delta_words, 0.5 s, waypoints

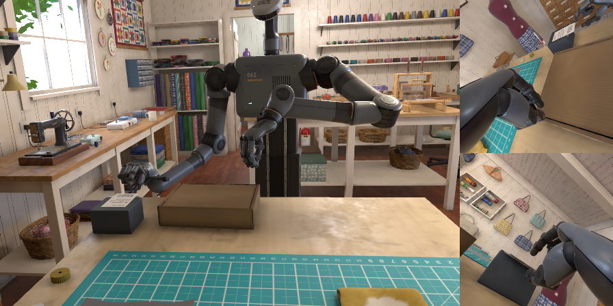R -353 386 1120, -9 40 -91, -6 -92 -40, 15, tips 17 25 123, 25 68 125, 6 44 75, -13 40 67. L 58 296 1053, -3 99 -10, 83 8 56, 3, tips 17 -37 124, 24 -56 125, 6 -57 125, -13 -57 121. Base. Camera 470, -1 24 97, 100 4 0

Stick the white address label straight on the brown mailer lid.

R down 4 near 3 tipaway 0 open 1t500500500i500500500m500500499r500500499 L up 1 open 1t500500500i500500500m500501499r500500500 B500500500
